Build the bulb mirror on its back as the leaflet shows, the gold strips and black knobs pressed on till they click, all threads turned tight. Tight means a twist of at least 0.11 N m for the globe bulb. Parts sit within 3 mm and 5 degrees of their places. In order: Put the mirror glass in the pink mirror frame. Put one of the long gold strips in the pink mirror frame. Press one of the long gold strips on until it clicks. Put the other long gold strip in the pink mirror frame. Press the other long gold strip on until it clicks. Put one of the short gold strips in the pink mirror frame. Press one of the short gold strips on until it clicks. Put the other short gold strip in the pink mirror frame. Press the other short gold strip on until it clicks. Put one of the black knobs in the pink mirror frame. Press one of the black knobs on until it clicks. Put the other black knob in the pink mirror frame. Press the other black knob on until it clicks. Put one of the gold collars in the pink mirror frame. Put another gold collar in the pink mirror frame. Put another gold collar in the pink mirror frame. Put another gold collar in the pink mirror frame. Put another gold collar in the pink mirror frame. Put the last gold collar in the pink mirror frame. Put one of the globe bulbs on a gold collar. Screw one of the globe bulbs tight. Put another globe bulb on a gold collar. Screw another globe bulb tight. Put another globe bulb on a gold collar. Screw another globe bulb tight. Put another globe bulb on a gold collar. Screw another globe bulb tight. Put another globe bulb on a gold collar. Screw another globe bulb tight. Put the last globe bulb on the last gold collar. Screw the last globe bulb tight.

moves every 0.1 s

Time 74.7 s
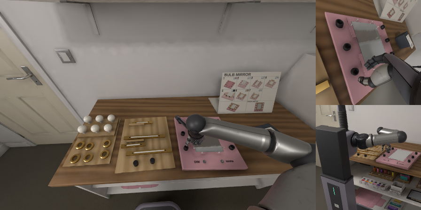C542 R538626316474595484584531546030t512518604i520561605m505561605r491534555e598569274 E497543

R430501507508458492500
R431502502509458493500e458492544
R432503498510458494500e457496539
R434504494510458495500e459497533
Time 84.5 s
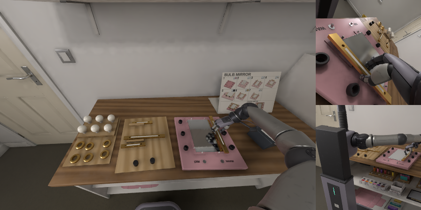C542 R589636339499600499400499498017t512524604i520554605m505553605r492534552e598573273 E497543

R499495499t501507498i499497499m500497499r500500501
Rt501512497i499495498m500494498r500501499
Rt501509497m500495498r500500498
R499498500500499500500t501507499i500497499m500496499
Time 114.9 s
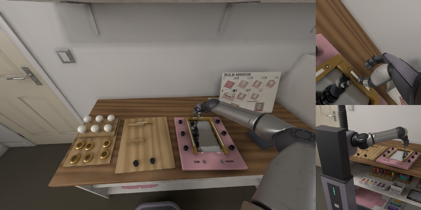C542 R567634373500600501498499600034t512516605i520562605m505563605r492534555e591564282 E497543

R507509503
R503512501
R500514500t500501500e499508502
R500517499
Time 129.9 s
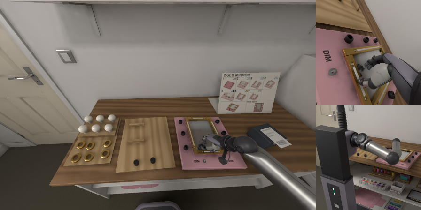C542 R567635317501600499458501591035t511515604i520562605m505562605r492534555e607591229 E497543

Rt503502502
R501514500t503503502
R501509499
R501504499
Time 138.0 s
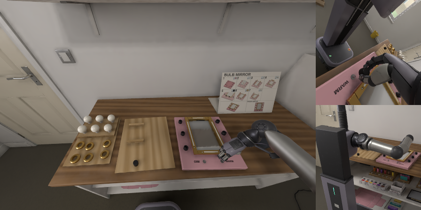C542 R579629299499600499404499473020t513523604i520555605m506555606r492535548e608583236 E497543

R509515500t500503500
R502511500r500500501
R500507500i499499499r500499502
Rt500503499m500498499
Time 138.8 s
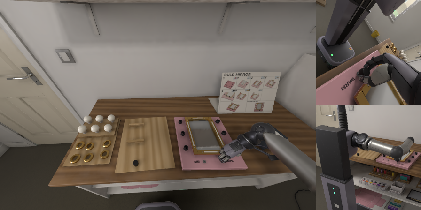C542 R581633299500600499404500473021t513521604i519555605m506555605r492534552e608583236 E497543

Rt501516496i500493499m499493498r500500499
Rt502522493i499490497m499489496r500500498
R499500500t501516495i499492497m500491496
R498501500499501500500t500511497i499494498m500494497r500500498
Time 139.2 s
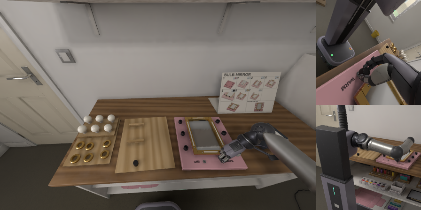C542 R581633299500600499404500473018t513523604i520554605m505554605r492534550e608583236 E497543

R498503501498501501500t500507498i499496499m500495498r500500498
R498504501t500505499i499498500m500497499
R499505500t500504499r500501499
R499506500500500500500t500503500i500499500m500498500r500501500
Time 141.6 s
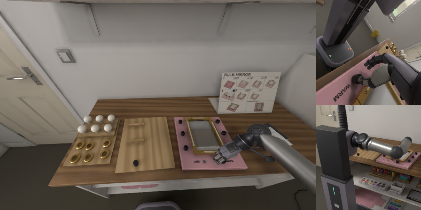C542 R576633298500600499404500474033t513516604i520562606m505563605r492534555e608583235 E497543

R495510499
R497511500
R499514500t499501501
R499515500
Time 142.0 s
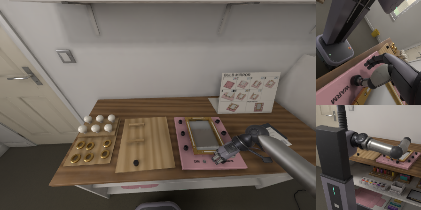C542 R575634299501600501404502474037t514513604i520562606m505563605r492533555e609582236 E497543

R500515500t498503501
Rt498504501
Rt498505501
Rt497506501
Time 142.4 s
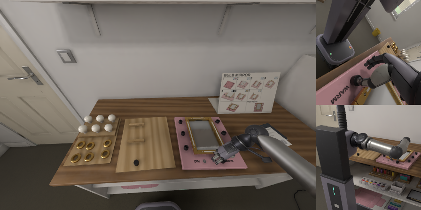C542 R576634299503600502404504474036t514513605i520562606m505563605r492533555e609582237 E497543

hold
R501511500t497507500
R501506500t496507500
R501500500
R500494500t496507500
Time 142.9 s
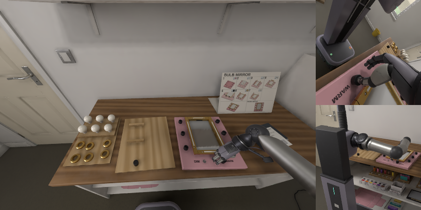C542 R575633298502600501404502474034t513516605i520562606m505563605r492533555e608582236 E497543

R499494500t497506499
hold
Rt502497500
R499498500t502495500
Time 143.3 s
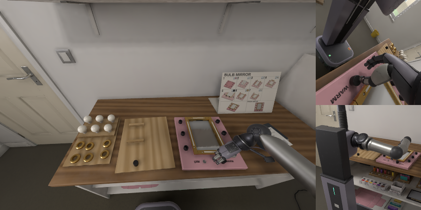C542 R575632298500600500404500474030t511520604i520562606m505563605r492533555e608583235 E497543

hold
hold
hold
R491492500t501497500i500503500m500502500
R481485500
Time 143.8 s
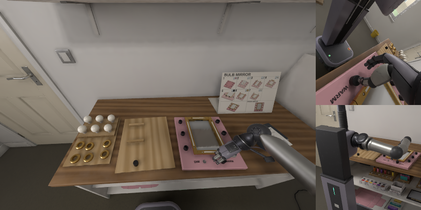C542 R575631298500600500404500474034t512516604i520563606m505563605r492533555e608582235 E497543

R463486500500499500500m500502500
R448492500t500499500
R437498500
R432501500500499500500
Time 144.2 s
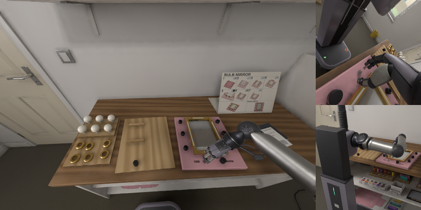C542 R560628298500600500404500473039t513514604i520565606m505565605r492533555e608580239 E497543

R430503499500498500500
R429503499
R428504499
R428503499500499501500
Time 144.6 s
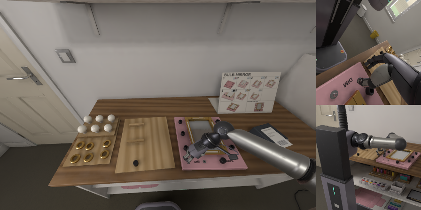C542 R538629298501600500404501471039t513514604i520565606m505565605r492533555e607572253 E497543

R429503499
R429504499500498501500e468477562
R429504499
R428504500
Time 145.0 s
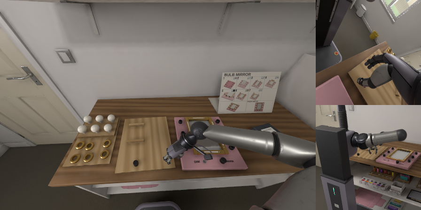C542 R516630298501600500405501469039t513514604i520565606m505565605r492533555e597563274 E497543

R428503500500499501500
R428503500500499501500
R428503499500499501500
R430503499500498501500e436494541
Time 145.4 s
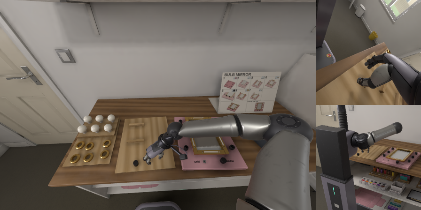C542 R493631298501600499405501468039t513514604i520565606m505565605r492533555e579557291 E497543

R436503499e442496532
R445504499e449500524
R460506499e462502516
R474508499
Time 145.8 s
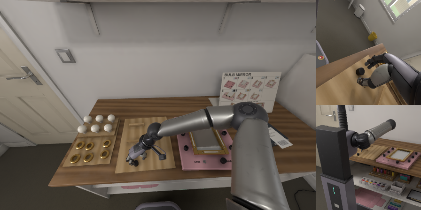C542 R475633298501600499406500467039t513514604i520565606m505565605r492533555e562556301 E497543

R487508500
R494506500
R498504500
hold
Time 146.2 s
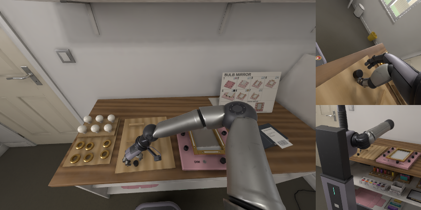C542 R472635298500600499406500467039t513514604i520565606m505565605r492533555e558558302 E497543

hold
hold
R500507499
R500514499501499500500
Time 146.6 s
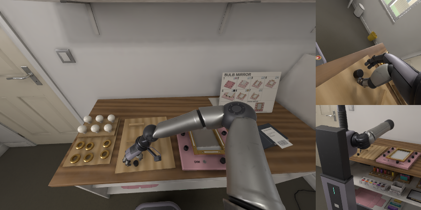C542 R472636298500600500406500467039t513514604i520565606m505565605r492533555e558558302 E497543

R500518499
R500517499t500504500i500495500m500496500
R500512499t500505500i500494500m500495500
R500507499t500505500i500494500m500495500
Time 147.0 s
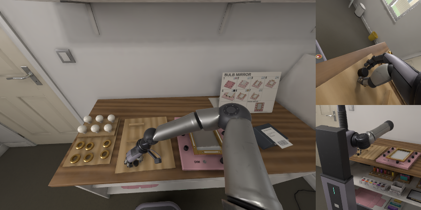C542 R472641298500600500406500466031t513517605i520560606m505561605r492533555e557560303 E497543

Rt500505500i500494500m500495500
Rt500504500m500495500
Rt500504500
Rt500511497i499494498m500494498
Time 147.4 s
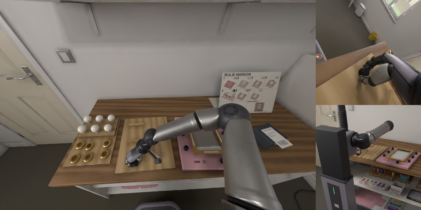C542 R472642298500600500406500466022t513521605i520556606m505556605r492533555e556561303 E497543

R500496500t502523493i498487496m500489496r500500498
R500492500t503526490i498485495m499488495
R500486500t502521493i498487496m499490496r500500497
R499483499t502517495i498490497m500492497
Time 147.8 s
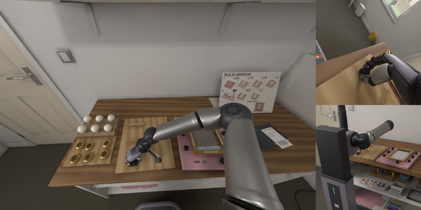C542 R472639298500600500406500466017t513524604i520554605m504554605r492533553e557560303 E497543

R499484499t501511497i499492498m501495498r500500498
R499488499t501508498i499494499m501497499r500500498
Rt500506498i499495499m500498499r500500498
Rt500504499i499496499m500498500r500500498
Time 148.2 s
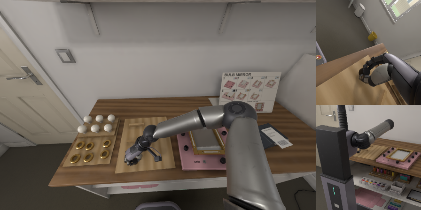C542 R472636298500600500406500466019t513523604i520554606m505555605r492533550e558557302 E497543

Rt500503499m500499500r500501499
Rt500502500i499497499
Rr500501501
Rt501502500i500498500m500500499r500500502
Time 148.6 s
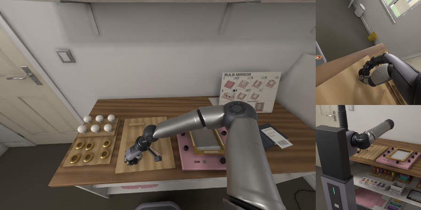C542 R472636298500600500406500466021t512521605i520554605m505555605r492534550e558557302 E497543

R508498500i500499500r500500502
R522497500t501502500r500500502
R540495500500501500500m500500501r500500502
R555495500e557505475
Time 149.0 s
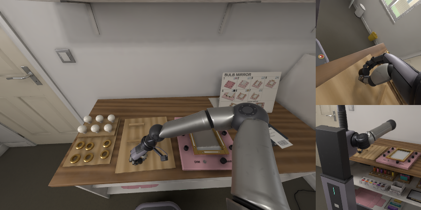C542 R480635298500600500406500467022t513521605i520555606m505556605r492534553e564557300 E497543

R564494500500502500500e565508466
R569495500500502500500r500500501
R570494499500502500500
R571495499t500501499
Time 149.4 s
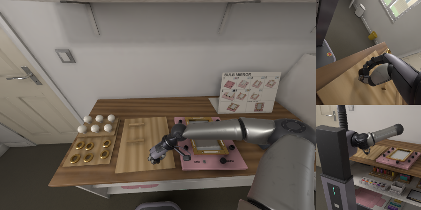C542 R502633299499600501405500469022t513521605i520555606m505556606r492534554e585560287 E497543

R571494499500501500500
R571494500499502500500
R571494500
R571494500499502499500t500506499i499497499m500498499
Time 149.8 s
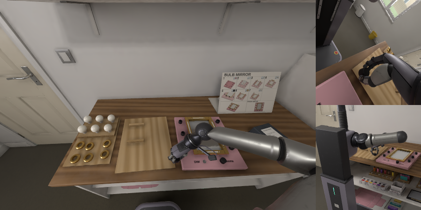C542 R525631299499600500404499471022t513521604i520554606m505555606r492534554e601566267 E497543

R571495500t501510498i499495498m500496498r500500498
R571495500500501499500t501512498i499494498m500496498
R567496500500501499500t501510498r500500498
R559497500499501499500t501510498r500500498
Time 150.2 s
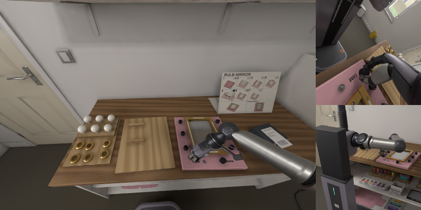C542 R548630299499600501404499472019t513522604i520554605m505555605r492534552e608575248 E497543

R546500500499501499500t501508498i499495499m500497499r500500498
R530504501t500506499i500496500m500498500r500500498
R517507501t500504499i500497500m500499500r500501498
R507507501t500503499i500497499
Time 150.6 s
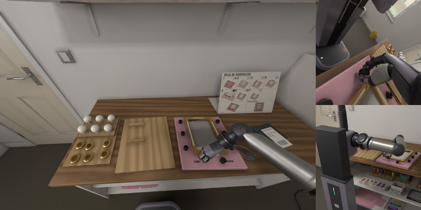C542 R558631299499600500404499473020t513522604i520554606m505555605r492535549e608579241 E497543

R502506500t500502500i499498499m500499500r500500501
R500503500
Rt501502500r500499503
Ri500499500
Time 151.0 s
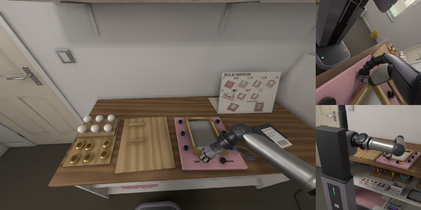C542 R558632299499600500404499473021t513521605i520554606m505555606r492534551e608580241 E497543

Rm500500499r500500502
Rt500502500r500500502
hold
R499500500501501500500
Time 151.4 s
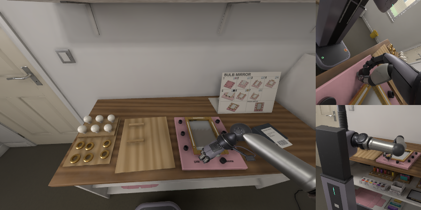C542 R558632299499600500404499473021t513521605i520555606m505556605r492534553e608580241 E497543

R498502501
R498503501t500501499
R499504500
R499506500r500500501
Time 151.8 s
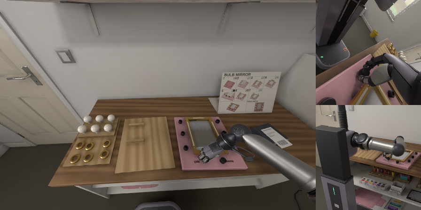C542 R558634299499600500404499474022t513521604i520554606m505556605r492534553e608580241 E497543

R499506500t500503499
R499505500t500506499i499497499m500499500r500500499
Rt500508499i499496499m500498500r500500498
Rt501509498i499495498m500496499
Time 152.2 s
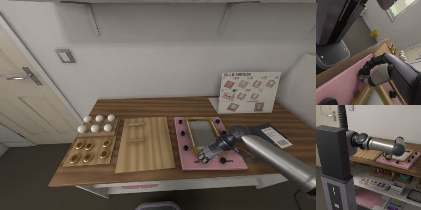C542 R558635299499600500404499474020t513522604i520554606m505556605r492534553e608580241 E497543

Rt501509498i499494498r500500498
Rt501506499i500496499m500497499r500500498
Rt500505499m500498499r500500498
R499500500t500503500i500497500m500499500r500501498
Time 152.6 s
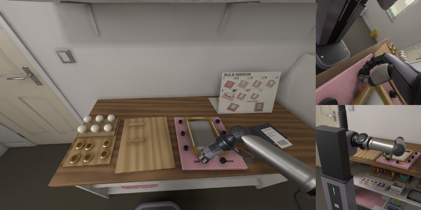C542 R558635299499600500404499474020t513522604i521554605m505555605r492534550e608580241 E497543

R499502500
R499503500t500502500i499499500r500501500
R499504500t500501500i500500499m500499500r500499501
Rt500499500i500502500m500501500
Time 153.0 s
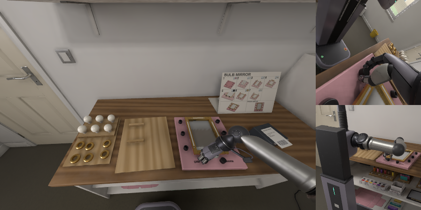C542 R558636299499600500404499474021t513521605i520555606m505555605r492535550e608580242 E497543

Rt500498500i500503500m500503500
R499496500t500496500i500504500m500504500
R499490500t500495500i500507500m500505500r500500501
R495486499m500505500r500500503
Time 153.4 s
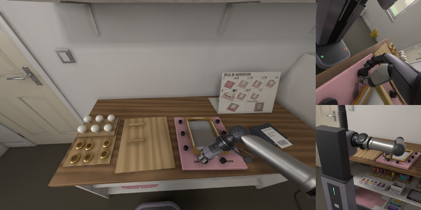C542 R558635299499600501404500474031t513517605i521560606m505560605r492534551e608580241 E497543

R487486497t500498500r500500504
R483491496
R484498496r500500502
R489504497i499500500
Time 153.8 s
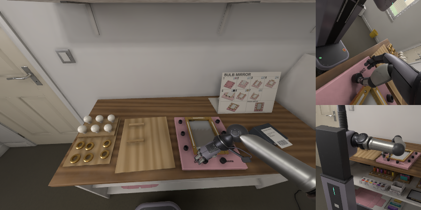C542 R554633298500600501404500474034t512516605i521563606m505563605r492534555e608579242 E497543

R494509498
R497510499
R498513500
R499515500499500500500t500504500
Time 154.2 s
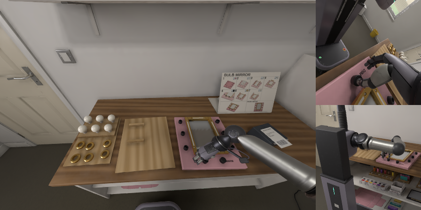C542 R553634298501600501404501474039t513511605i520563606m505563605r492534555e609579243 E497543

R500515500
R500515500t500508500
Rt500509500
Rt500510499
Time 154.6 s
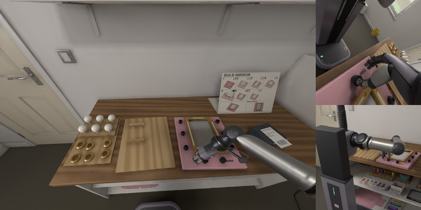C542 R553634299503600502404504474039t513511605i520563606m505563605r492534555e609579244 E497543

Rt500511499
R500512500t500512499
R500507500t499513500
R500502499t499513500
R500496499t499514499
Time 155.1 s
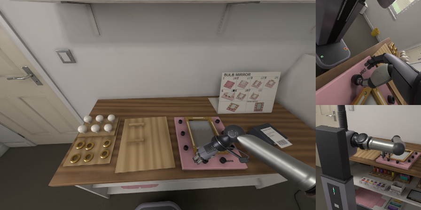C542 R553633298503600501404503474036t513514605i520563606m505563605r492534555e608579243 E497543

R499494499
Rt500511499
R499496500t500499500
Rt500493501
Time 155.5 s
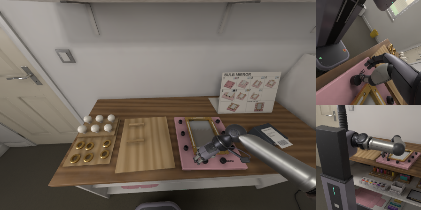C542 R553632298500600500404500474026t512524604i520563606m505563605r492534555e608579242 E497543

Rt500491501
R499499500
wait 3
R499499501
hold
